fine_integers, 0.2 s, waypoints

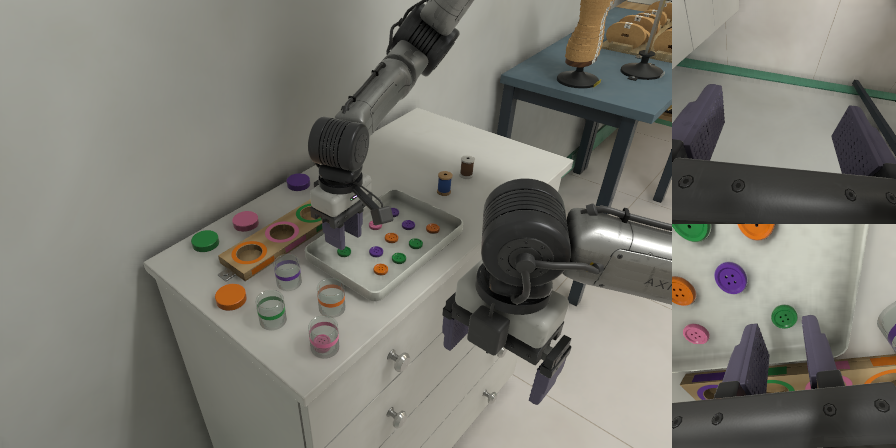R 317 -376 48, 0 -1 -100, 100 4 0, 32. L 448 -16 141, 0 0 -100, 0 100 0, 94. Base. Camera 823 136 618, -55 -57 -61, -69 72 -5
31700,-37561,4795,21768,22597,-76,3179,44819,-1555,14135,5,-31415,-2,9400,0,0,0

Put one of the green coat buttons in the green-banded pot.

31710,-37589,2244,21736,22632,-98,3180,44820,-1554,14142,3,-31415,-1,9400,6,1,-1
